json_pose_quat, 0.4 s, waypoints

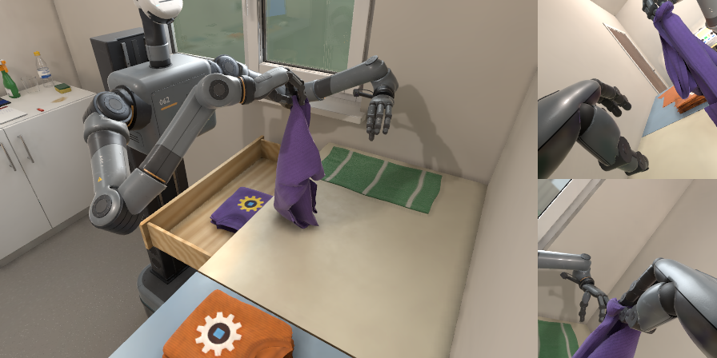R 488 70 569, 34 64 -69, 33 61 72, 0, tips 14 38 123, 24 50 125, 6 52 125, -13 47 121. L 625 288 420, 23 -60 -77, -27 72 -64, 73, tips 17 -2 124, 28 -91 125, 6 -92 124, -17 -92 121. Base. Camera 957 -645 911, -51 65 -57, 80 61 -2
{"right": {"position": [0.488, 0.070, 0.569], "rotation": [0.092, 0.227, 0.892, 0.380], "gripper": 0.000, "thumb": [0.014, 0.038, 0.123], "index": [0.024, 0.050, 0.125], "middle": [0.006, 0.052, 0.125], "ring": [-0.013, 0.047, 0.121]}, "left": {"position": [0.625, 0.288, 0.420], "rotation": [0.061, -0.168, 0.925, -0.335], "gripper": 0.073, "thumb": [0.017, -0.002, 0.124], "index": [0.028, -0.091, 0.125], "middle": [0.006, -0.092, 0.124], "ring": [-0.017, -0.092, 0.121]}, "base": [0.000, 0.000, 0.000]}

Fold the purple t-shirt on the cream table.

{"right": {"position": [0.489, 0.066, 0.563], "rotation": [0.092, 0.227, 0.892, 0.379], "thumb": [0.023, 0.077, 0.102], "index": [0.022, 0.025, 0.111], "middle": [0.006, 0.039, 0.118], "ring": [-0.012, 0.048, 0.121]}, "left": {"position": [0.623, 0.287, 0.414], "thumb": [0.016, -0.001, 0.124], "index": [0.028, -0.091, 0.124], "middle": [0.006, -0.092, 0.125]}, "base": [0.000, 0.000, -0.001]}
